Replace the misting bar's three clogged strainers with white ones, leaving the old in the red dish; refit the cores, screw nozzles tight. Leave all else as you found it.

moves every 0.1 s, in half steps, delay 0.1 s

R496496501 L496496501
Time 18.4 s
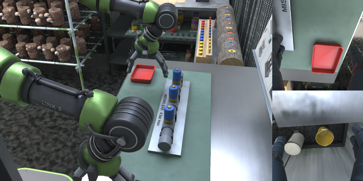C536 R478632338500600500598500479126t500425646i512574647m488574647e417546358 L507632469500600500402500521126t500575645i512426647m488426647e443546477

hold
hold
L494498501
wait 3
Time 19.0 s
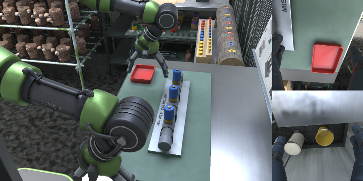C536 R478632338500600500598500479126t500425646i512574647m488574647e417546358 L507632469500600500402500521126t500575645i512426647m488426647e443545477

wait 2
L498494502t500499500i500501500m500501500
L505488507499498496500t500491500i500509500m500509500
L518480513499496492500t500488500i500512500m500512500
L536466525498494486500t500489500i500511500m500511500
L553450536498492479500t500489500i500511500m500511500
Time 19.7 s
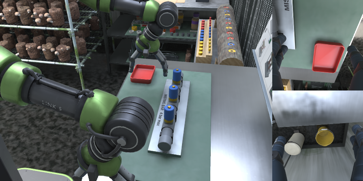C536 R478632338500600500598500479126t500425646i512574647m488574647e417546358 L508631470502600500402502520116t500567646i512434647m488434647e443546477

L563438546498490475500t500489500i500511500m500511500
L561438547498490475500t500489500i500511500m500511500
L550446541500492480500t500489500i500511500m500511500
L536458529499494484500t500489500i500511500m500511500
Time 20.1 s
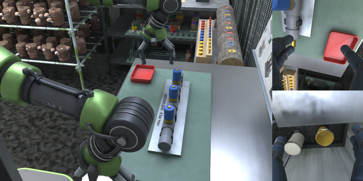C536 R478632338500600500598500479126t500425646i512574647m488574647e417546358 L519622477514599499402514515090t500554646i512447647m488447647e443546481

L517474517t500489500i500511500m500511500
Lt500489500i500511500m500511500
Lt500489500i500512500m500512500
Lt500496500i500503500m500503500
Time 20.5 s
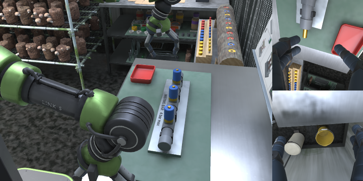C536 R478632338500600500598500479126t500425646i512574647m488574647e417546358 L524617481521598499403521512064t500541646i512460647m488460647e443546483

Lt500491498i500507499m500507499
Lt500496500i500504500m500504500
Lt500495500i500505500m500505500
Lt500491499i500507499m500507499
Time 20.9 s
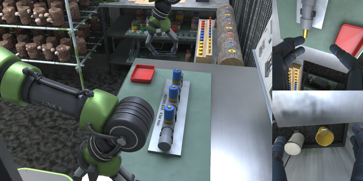C536 R478632338500600500598500479126t500425646i512574647m488574647e417546358 L524617481521598499403521512047t500532645i512468646m488468646e443546483

Lt500499500i500502500m500502500 B501499500
B507496500
L498498500 B517489500
B528482500
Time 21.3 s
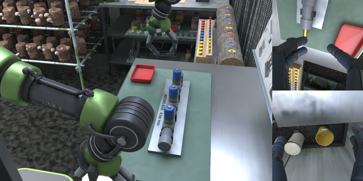C536 R478632338500600500598500479126t500425646i512574647m488574647e418546357 L524617481521598499403521512038t500528645i512472646m488472646e443546482

B533479500
R504506490 B531480500
B521486500
B509494500
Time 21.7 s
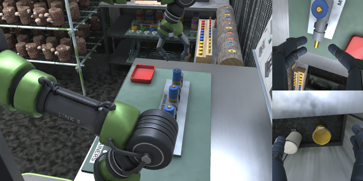C536 R490632326500600500598500479126t500425646i512574647m488574647e429545346 L536617469521598499403521512041t500530645i512471647m488471647e455545472

hold
hold
hold
hold
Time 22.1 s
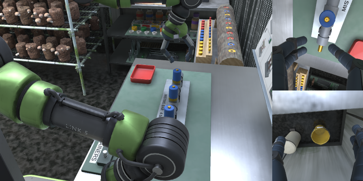C536 R491632325500600500598500479126t500425646i512574647m488574647e428548345 L536616468521598499403521512041t500530645i512471647m488471647e455548471

hold
hold
hold
hold
